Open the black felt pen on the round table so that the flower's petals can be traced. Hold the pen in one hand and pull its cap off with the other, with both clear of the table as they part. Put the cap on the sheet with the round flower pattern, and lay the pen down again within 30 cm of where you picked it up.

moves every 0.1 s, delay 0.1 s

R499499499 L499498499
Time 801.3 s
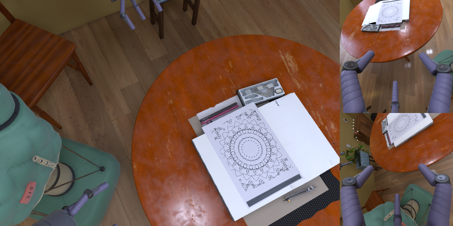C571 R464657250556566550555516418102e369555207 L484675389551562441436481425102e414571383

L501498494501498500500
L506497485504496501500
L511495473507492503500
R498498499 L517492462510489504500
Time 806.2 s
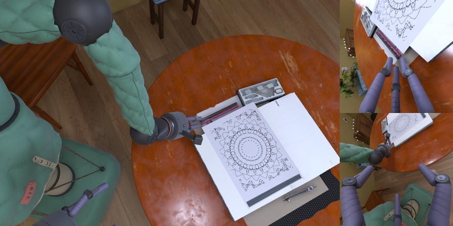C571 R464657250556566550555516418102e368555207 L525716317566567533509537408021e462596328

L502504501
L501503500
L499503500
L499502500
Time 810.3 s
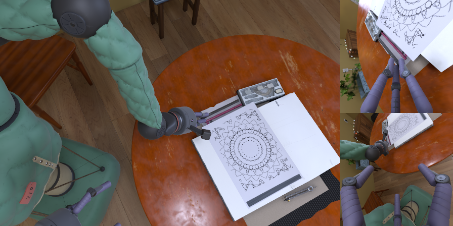C571 R466658252558565550556513418102e370557208 L530710320567567532508537407013e461593331

R544530527493499482500e533548521 L466480476486513498500
R546532528493499481479 L460483472485515497500
R548533529493499480500 L456484469484516497500
R549533530493499480481e532561527 L454484467483516497500
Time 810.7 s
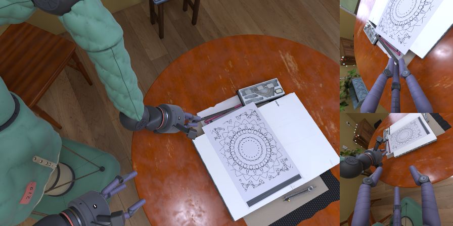C571 R480668260568556547558497419062e381571214 L520703313572568514496524403013e453583335

R549534531492499479500e540557526 L453483466482517497500
R550534531492499479483 L453483466482517497500
R548534529493499480500 L454484468483517497500
R545531527493499481491 L456484470484515497500
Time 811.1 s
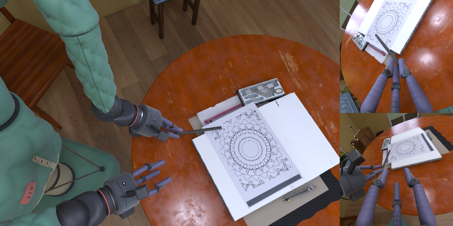C571 R498680271578543545557477421036e393590223 L505697301574565487478506403013e445577339

R536525523495499484500e535546520 L463486474487513498500
R527519518496499487500e530535515 L472489480490510498500
R516511510497500492500e522520509 L483493487494507499500
hold
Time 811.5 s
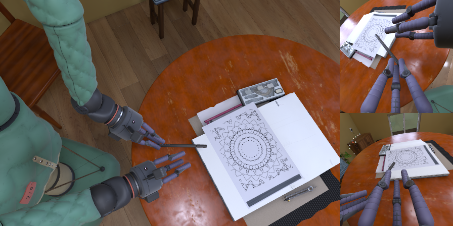C571 R511690280585531544553462424027e405606230 L492693293573560466464492407013e441574342

hold
L498498499499500499500
hold
hold
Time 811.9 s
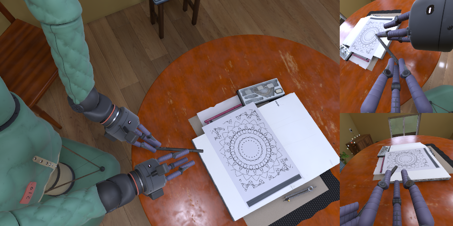C571 R514691281586528543551458425027e408608231 L491692291572558462461489409013e441574343

hold
R499498500
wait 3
R505501503
R511503506
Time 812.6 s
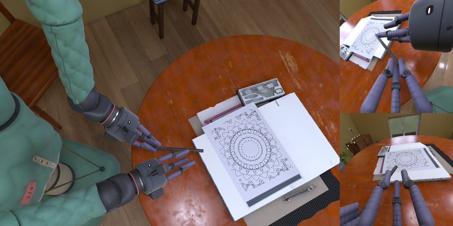C571 R514691281586528543551458425027e408608231 L491692291572558462461489409013e441575343

R516505509501499500500
R517505509
R515504509
R513503508
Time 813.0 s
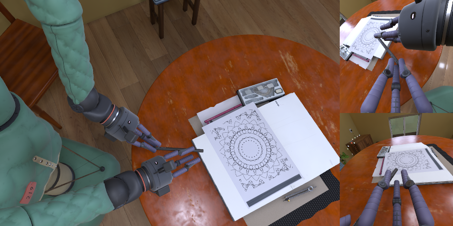C571 R519693283585528544552459425027e412611233 L491692291572558462461489409013e441575343

R508502506
L499498499
hold
R499498499500500500480
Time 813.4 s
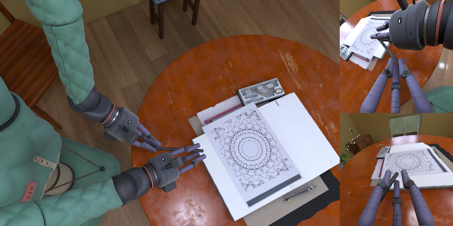C571 R522695286585528544552459425027e414614235 L491692291572558462461489409013e441575343

hold
R499498499
hold
hold
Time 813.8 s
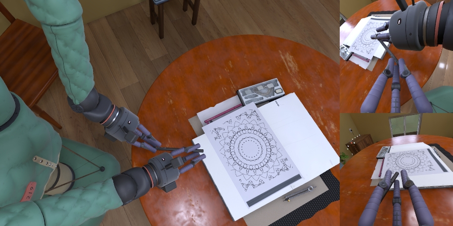C571 R522695286585528544552459425020e415614235 L491692291572558462461489409013e441575343

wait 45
L498498500500500500503
hold
L499499499
L500500498
L502501498500500500494
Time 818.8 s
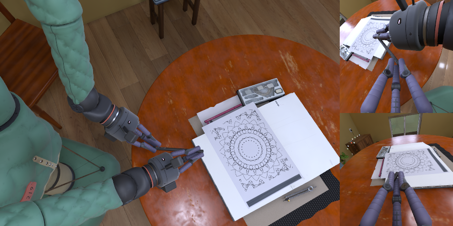C571 R522695286585529544552459425011e414614235 L491692291572558462461489409013e441575343

L502501498
hold
hold
hold
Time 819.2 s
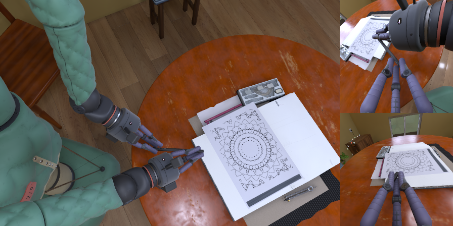C571 R522695286585528544552459425011e414614235 L491693291572558462461489409016e442576343

hold
hold
hold
hold
hold
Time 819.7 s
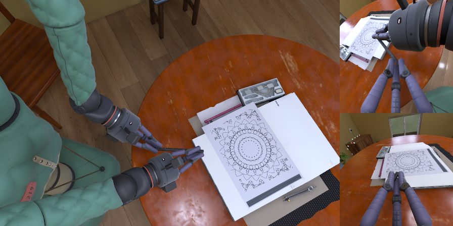C571 R522695286585528544552459425011e414614235 L491693291572558462461489409012e442576343

hold
R502498500
R506497500
R510497499 L494497499
R513497498 L488498499
R513498499 L486497500
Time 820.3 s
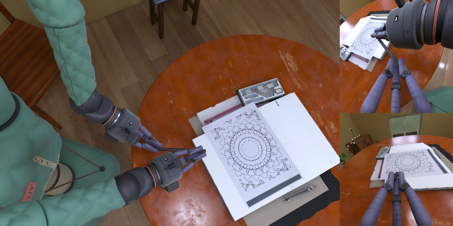C571 R525694286585528544552459425011e415614235 L491693290572558462461489409012e442576342

R511499499 L487498500
R507498499 L491498500
R503498499
hold
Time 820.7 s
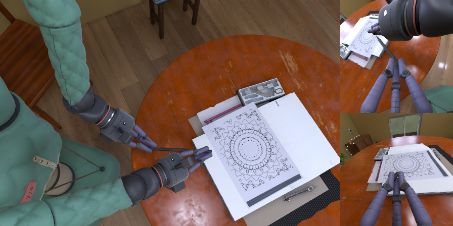C571 R529694286585528544552459425011e418616236 L487693291572558462461489409012e441575343

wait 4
R498496499
L499498500
hold
R498498500
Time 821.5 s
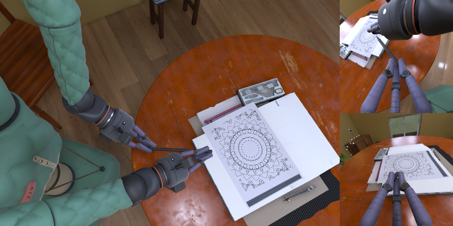C571 R529694285585528544552459425011e418616235 L487693291572558462461489409012e441575343

hold
hold
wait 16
R502499499496498499500 L501502509503498500500
R506500499492496498500 L504506521507496500500
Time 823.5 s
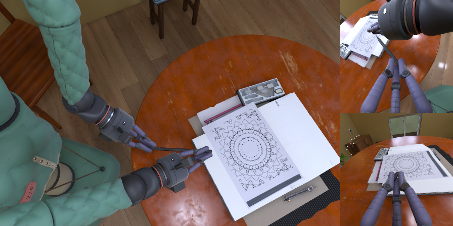C571 R528694286585528544552459425011e418616236 L487693291572558462461489409012e441575343

R512502499487493496500 L508511536512494501500
R516503500484491496500 L510515548516492501500
R519504500482490495500 L512518556519491501500
R520504500480490495500 L512519560521490501500
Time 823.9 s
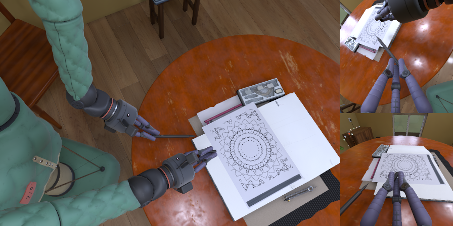C571 R533695286583532546556446437011e420617235 L490697303574563475467501406012e441576346

R519505499479489494500 L512520562522489502500
R520503499479489494500 L512519561522489502500
R519504499479489495500 L511519555520489502500
R520504499479489495500 L509519546518491501500
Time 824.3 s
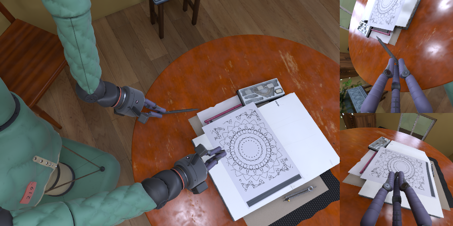C571 R540697286579538548559430460011e425620236 L495705324574567500478524406012e442580350

R520504499479489495500 L505521533513493501500
R520504499480489494500 L503524521
R520504499480489494500 L501525511
R519505499479490495500 L500522504
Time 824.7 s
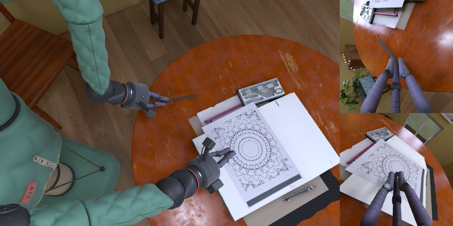C571 R548700286575545548558419486011e432621237 L497713335573567514484537408012e447587352

R519504499479490495500 L499515500
R517504499479490495500
R514505499481490495500
R511507499483491495500
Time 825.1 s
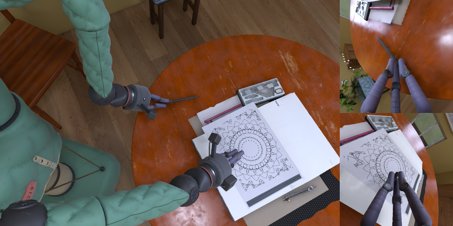C571 R555702286572553545553416513011e438622238 L497718336573567515485537408012e450594353

R510512499488493496500
R509518499493496498500 L499498500
R506523499
R502522499499500499500
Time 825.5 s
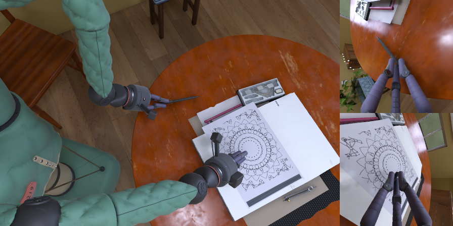C571 R559707286570556544548417529010e443626240 L497718336573567515485537408012e450594353

R499515500
hold
hold
hold
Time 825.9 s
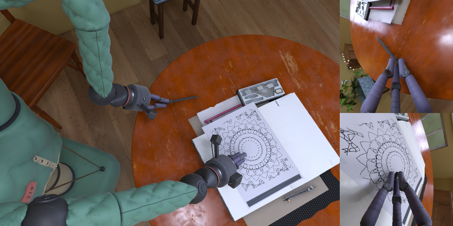C571 R559712286571556543548417529011e443632241 L497718336573567515485537408012e450594353

R498498499
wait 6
R498499500
R498501500
R498503499
R498503499
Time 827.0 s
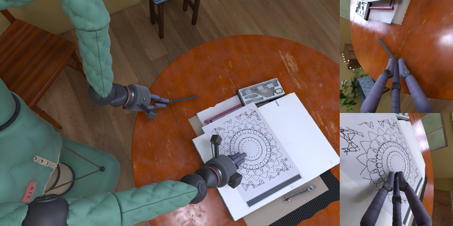C571 R559713286571556543548417529010e443633241 L497718336573567515485537408012e450594353

R498502499
R497502499
R497503499
R497503500
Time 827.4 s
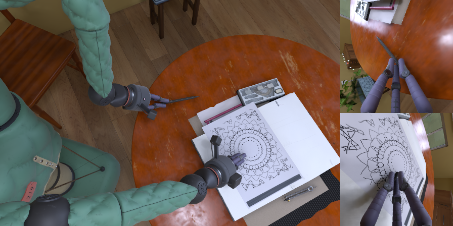C571 R559715285571556543548417529010e443634241 L497718336573567515485537408012e450594353

R498502500
R498498499
hold
hold
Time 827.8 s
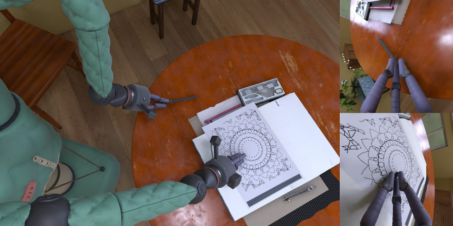C571 R559715285571556543547417529010e443635241 L497718336573567515485537408012e450594353

hold
R497498500
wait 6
L499500500
L499502500
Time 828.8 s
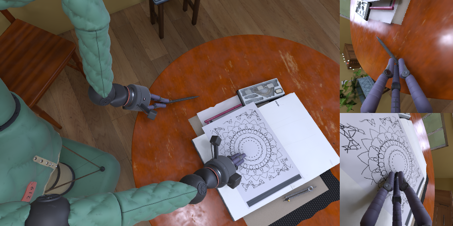C571 R559715285571556543548417529010e443635241 L497718336573567515485537408012e450594353

L499503499
L499503499
L499503499
L499503500
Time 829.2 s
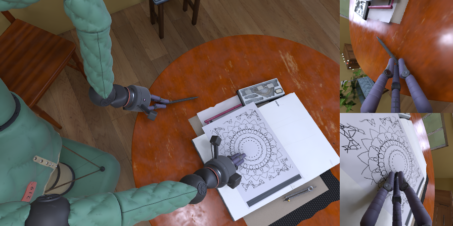C571 R559715285571556543548417529010e443635241 L497720336573567515485537408012e451595353

L499502500
L499498500
hold
hold
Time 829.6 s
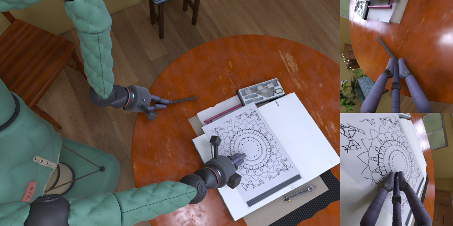C571 R559715285571556543548417529010e443635241 L497720336573567515485537408011e451596353

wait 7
R498498499500500500513
hold
hold
hold
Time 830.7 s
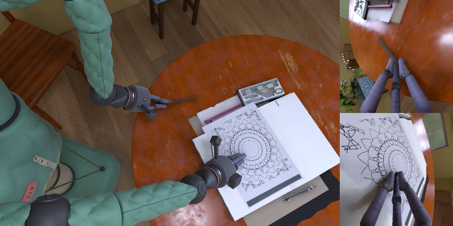C571 R559715285571556543548417529012e443634241 L497720336573567515485537408012e451595353

hold
hold
L499499499500500500512
hold
hold
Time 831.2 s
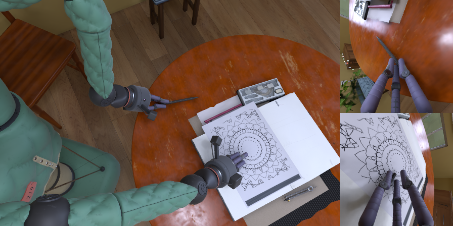C571 R560714285571556543547417529023e443634241 L497720336573567515485537408012e451596353

hold
hold
hold
R496498500 L498497500
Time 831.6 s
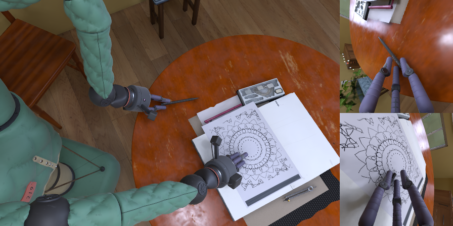C571 R560714285571556543547417529023e443634241 L497719336573567515485537408023e451595353

R495490499 L496490499
R493481498 L494480499
R491471496 L492470498
R487464493500500500517 L489464498500500500517
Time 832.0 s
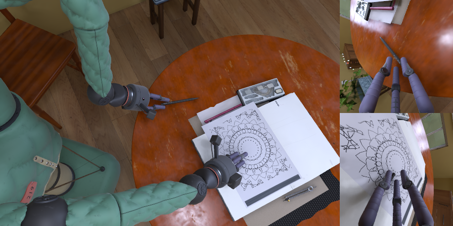C571 R559711285571556543548417529024e443632241 L496716336573567515484537408024e449593353

R482462491500500500500 L484461496
R477461488500500500531 L479459495500500500531
R475463486 L476459494
R475466486500500500537 L476462495500500500536
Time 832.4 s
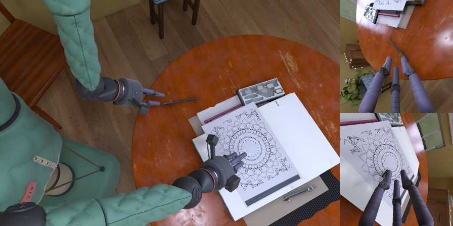C571 R553699282571556543547417529025e439619237 L491703334573567515484537408030e441581352

R479473488 L480470496
R484481491 L486478497
R491489495 L492488498
hold
